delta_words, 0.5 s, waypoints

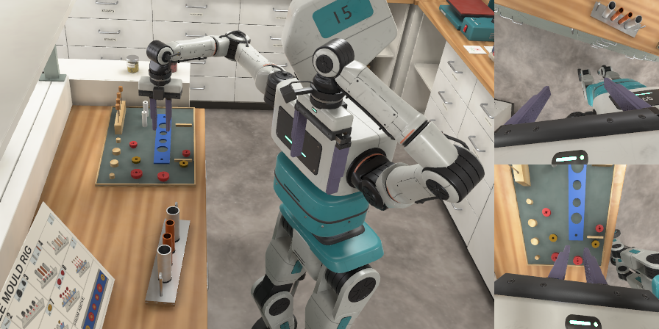R -207 1013 1540, 0 100 -1, 100 0 -4, 32. L 192 715 957, 0 100 0, -47 0 88, 128. Base. Camera 1169, 4 60 80, 100 -7 0

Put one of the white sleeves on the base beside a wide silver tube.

R left 70 down 29 away 179 tipaway 0 L right 0 B500500500
